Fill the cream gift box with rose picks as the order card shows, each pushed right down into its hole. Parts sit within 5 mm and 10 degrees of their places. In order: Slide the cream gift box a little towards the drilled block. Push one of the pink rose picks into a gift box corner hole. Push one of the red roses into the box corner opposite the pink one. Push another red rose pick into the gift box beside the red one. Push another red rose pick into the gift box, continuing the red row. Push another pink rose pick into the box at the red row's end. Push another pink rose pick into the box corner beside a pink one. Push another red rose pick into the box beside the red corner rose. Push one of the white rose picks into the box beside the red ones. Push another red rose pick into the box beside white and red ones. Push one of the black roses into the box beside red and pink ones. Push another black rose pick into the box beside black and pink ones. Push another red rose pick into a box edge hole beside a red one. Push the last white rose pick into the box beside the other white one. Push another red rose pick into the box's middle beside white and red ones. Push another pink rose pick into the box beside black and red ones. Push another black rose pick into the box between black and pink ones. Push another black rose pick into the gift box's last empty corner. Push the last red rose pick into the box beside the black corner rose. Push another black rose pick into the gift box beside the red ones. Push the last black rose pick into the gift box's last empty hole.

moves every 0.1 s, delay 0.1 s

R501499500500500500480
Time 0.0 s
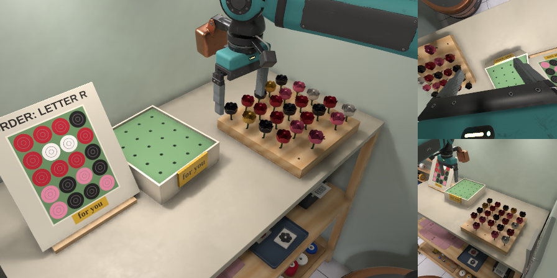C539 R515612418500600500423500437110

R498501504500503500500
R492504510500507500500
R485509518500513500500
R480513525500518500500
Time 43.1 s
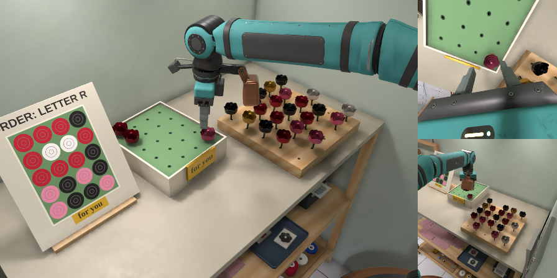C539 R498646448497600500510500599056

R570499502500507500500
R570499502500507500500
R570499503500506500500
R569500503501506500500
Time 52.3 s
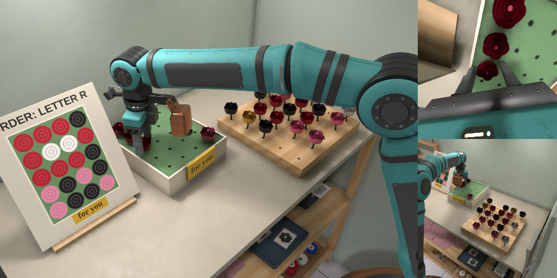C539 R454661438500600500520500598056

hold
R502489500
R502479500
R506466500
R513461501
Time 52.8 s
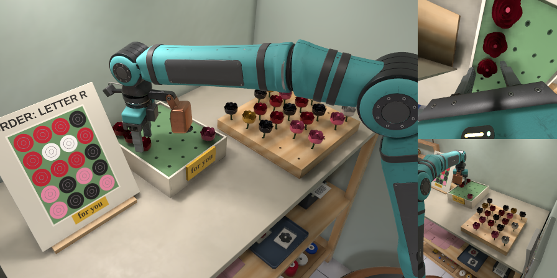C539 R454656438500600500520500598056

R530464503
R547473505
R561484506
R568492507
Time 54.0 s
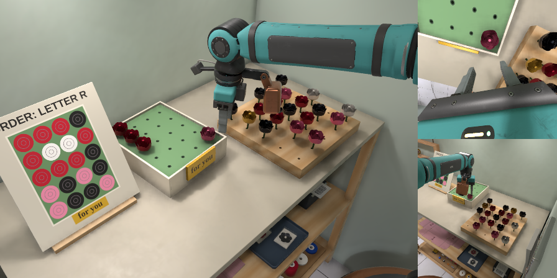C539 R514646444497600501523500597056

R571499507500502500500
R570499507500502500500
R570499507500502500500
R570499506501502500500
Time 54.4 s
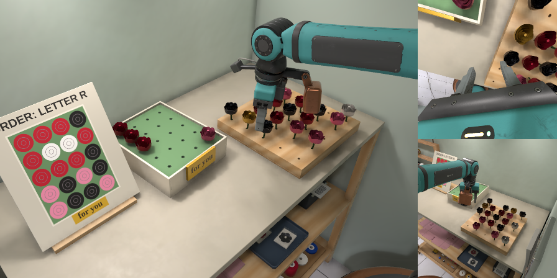C539 R535646446496600500525501597056

R570500506501502500500
R569501506
R566506507
R559511506
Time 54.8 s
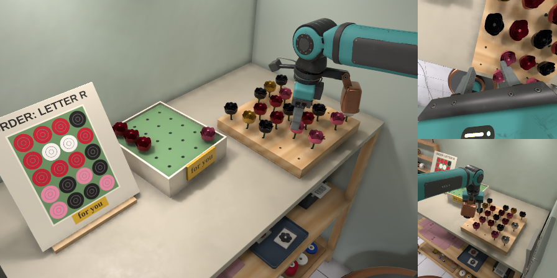C539 R561647448495600501527500596056

R543518504
R526520502
R511515501
R504508500500500500500
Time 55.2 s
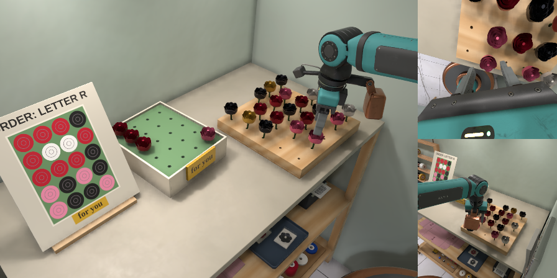C539 R573653449495600501527500596056

hold
hold
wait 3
R499499499
R499500499
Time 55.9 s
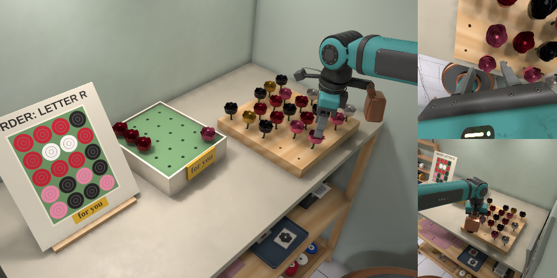C539 R573654449495600501527500596056

hold
hold
hold
R500503499
R500509499
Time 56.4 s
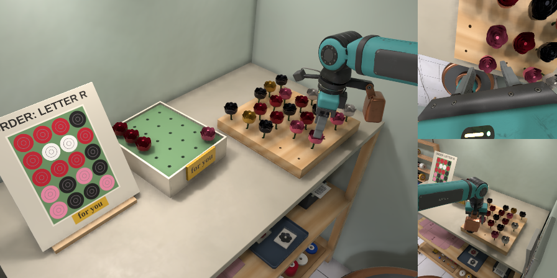C539 R573654449495600501527500596056

R500516499
R500520499
R500516499
R500511499
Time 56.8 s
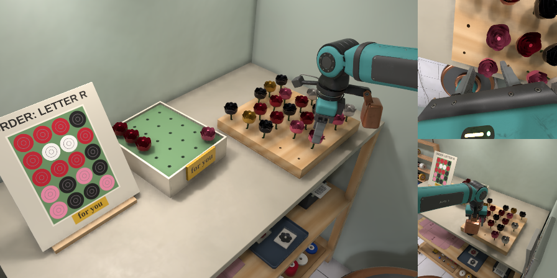C539 R572660449495600501527500596056

hold
hold
hold
R500499500500500500482
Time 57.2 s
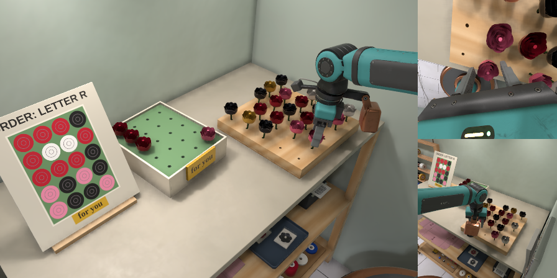C539 R572662449495600501527500596056

hold
hold
R501499499
hold
R501499499501500500495
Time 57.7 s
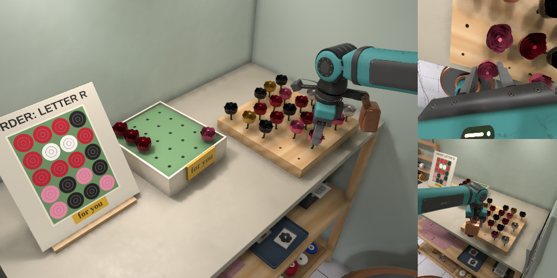C539 R572662449495600501527500596042

hold
hold
hold
R500489499
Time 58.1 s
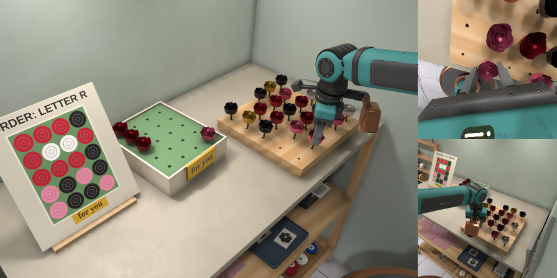C539 R572662449495600502527500596042

R500478499
R500460499
R498447499
R490438498
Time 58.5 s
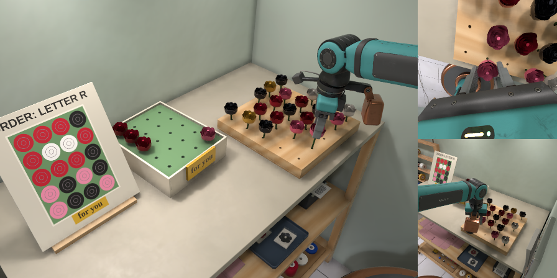C539 R572654449495600502527499596042

R479439496
R462451492499500500500
R449465490499499500500
R438481488499499499500
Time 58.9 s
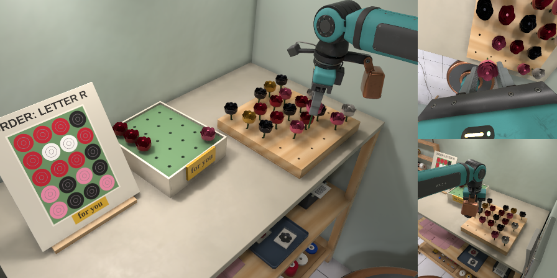C539 R562634447496600502527500596042

R434491487
R431497486499498500500
R431499486499498500500
R431499486500498500500
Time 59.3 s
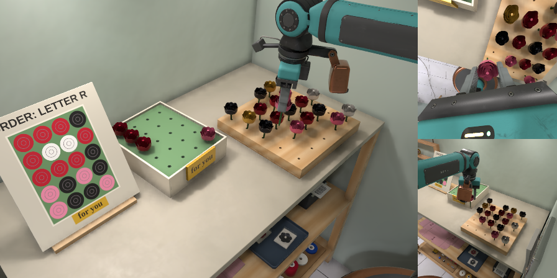C539 R542631444497600501526500597042

R431500486500498500500
R430500486500498500500
R430500486499498499500
R430500486499498499500
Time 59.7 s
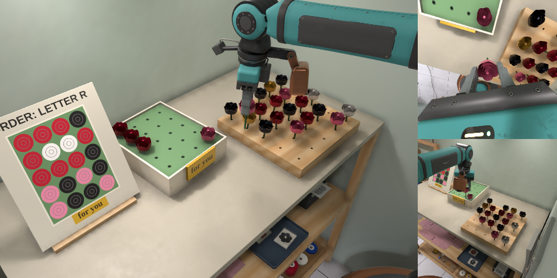C539 R518631440498600501523499597042

R431500486
R432500486500498500500
R432499486500498500500
R432499487
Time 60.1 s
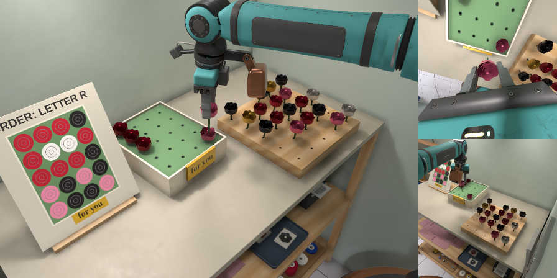C539 R495631436500600501521499598042

R433500487499498500500
R436505488
R443511489
R459518492
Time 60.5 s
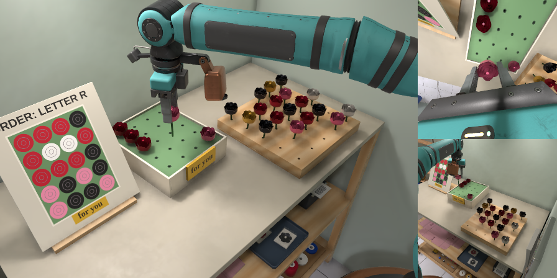C539 R469633431501600500519500598042

R476520495
R491515498
hold
hold
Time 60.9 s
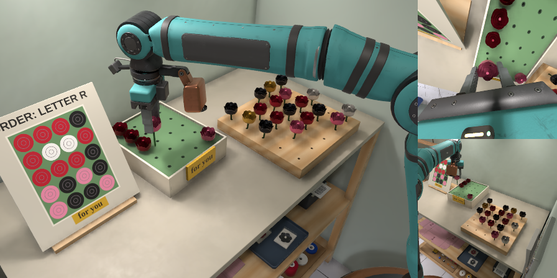C539 R463639430500600500519500598042

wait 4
R502498500
R503498500
hold
R502498500
hold
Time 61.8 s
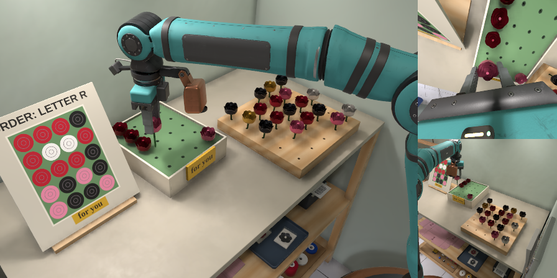C539 R463639430500600500519500598042

hold
R501506500
R502513500
R502522500
R502526500
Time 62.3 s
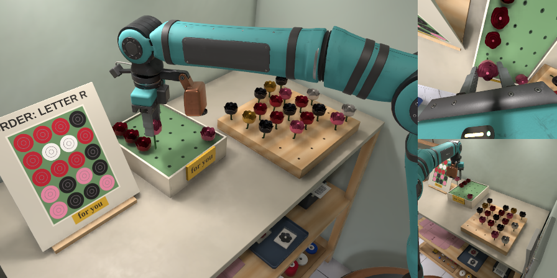C539 R463642430500600500519500598042

R502530500
R501531500
R501532500
R502531499
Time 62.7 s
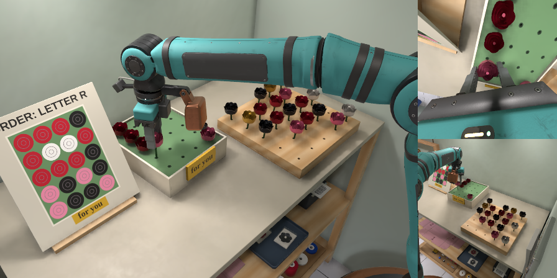C539 R463653430500600500519500598042

R502526499
R502519499
hold
hold
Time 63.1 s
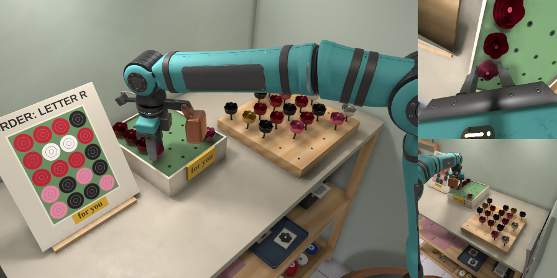C539 R463661430500600500519500598042

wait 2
R502501500
hold
R502501500500500500514
hold
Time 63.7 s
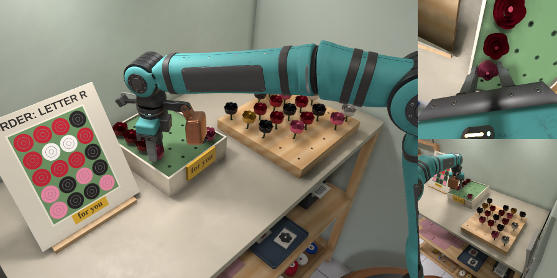C539 R463661430500600500519500598042

hold
hold
hold
hold
R501489500
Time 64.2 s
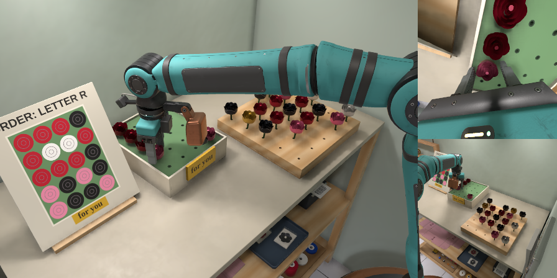C539 R463662430500600500519500598056

R501480500
R504468501
R511462503
R526464508
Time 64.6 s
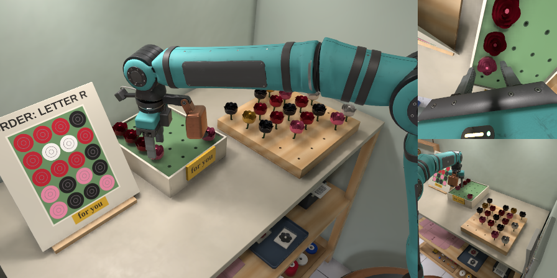C539 R463655430500600500519500598056

R542471513
R555482517500499501500
R562491519500498501500
R564497520501497501500
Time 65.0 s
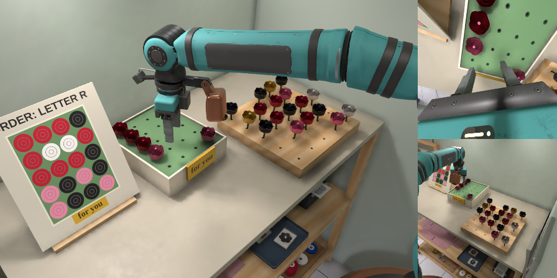C539 R480646435499600500518501598056

R565499521501496500500
R565499520501495500500
R565499520500495501500
R565499520500495501500
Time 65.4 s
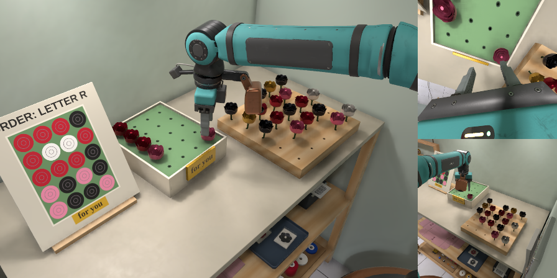C539 R499646441498600500514500599056

R565499521500495501500
R565499521501495501500
R565499521501496501500
R566499520501496501500
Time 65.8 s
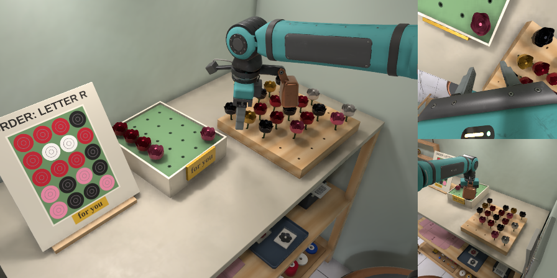C539 R524647449496600500507500600056

R565499521500496500500
R565499521500496500500
R564500520500496500500
R561505519
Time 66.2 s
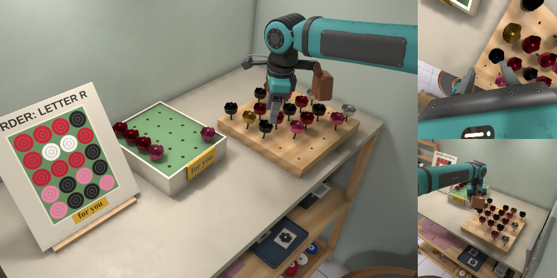C539 R546647456495600499502501600056

R554512517501499500500
R539518512
R523521507
R510515503
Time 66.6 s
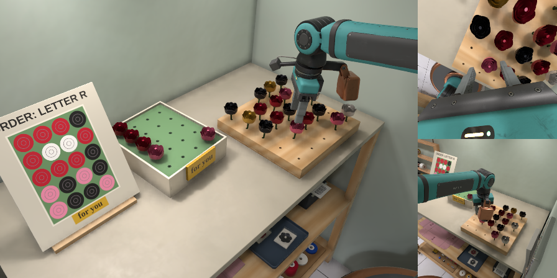C539 R560651460494600500501500600056

hold
hold
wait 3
R500499499
R499500498
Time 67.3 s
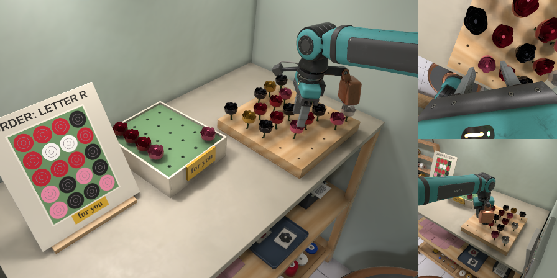C539 R561654460495600500501500600056

hold
R500499499
hold
hold
R501504499
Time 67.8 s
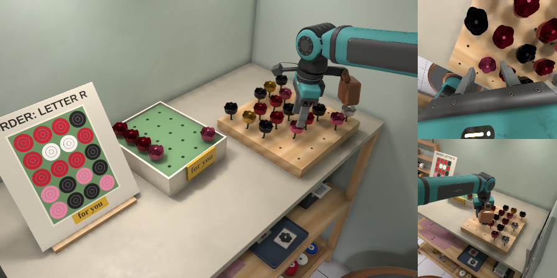C539 R561654460495600500501500600056

R501510498
R501517498
R500520499
R500516500
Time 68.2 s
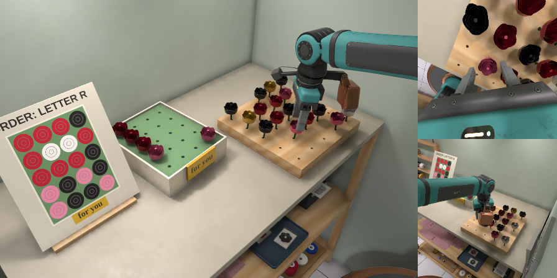C539 R561659460495600500501500600056

R500510499
R501504499
hold
hold
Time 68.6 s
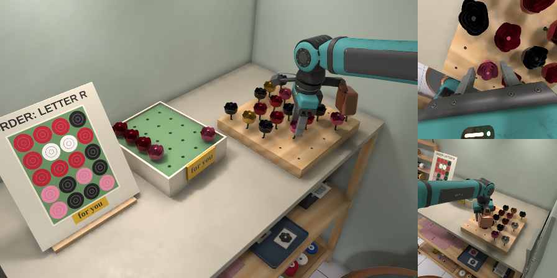C539 R561662460495600500501500600056

R500499500500500500482
hold
hold
hold
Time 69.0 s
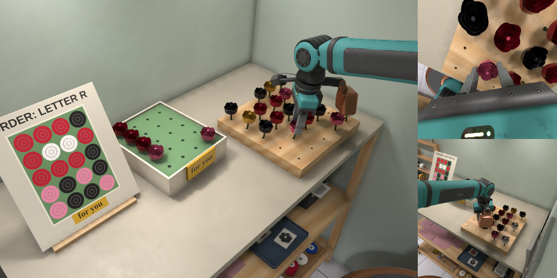C539 R561662460495600500501500600041

hold
R501499499500500500496
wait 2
R500490499
R500479499
R500461499
R498448498
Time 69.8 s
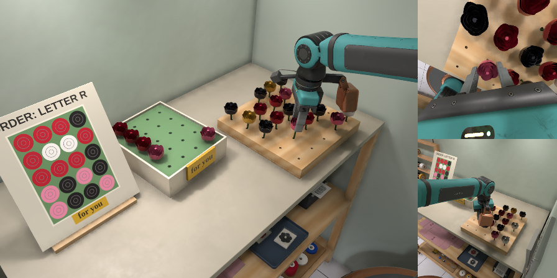C539 R561656460495600500501500600041

R491439495
R482439491
R467449484
R455463478500499499500
